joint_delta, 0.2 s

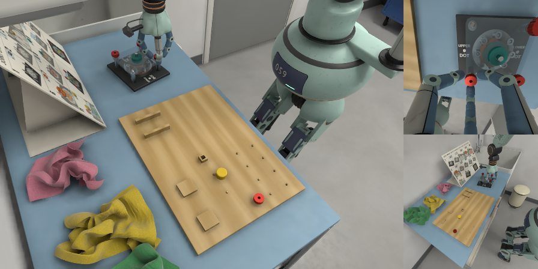R joints 26 34 105 5 35 79, 428 -214 66, 0 0 -100, -31 -95 0, 28, tips 0 -22 146, 19 11 147, -19 11 146. Torso joints 289. Base. Camera 739 479 606, -38 -52 -77, -85 53 6

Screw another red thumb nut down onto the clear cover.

R500499501500498202501t500500500i500500500m500500500
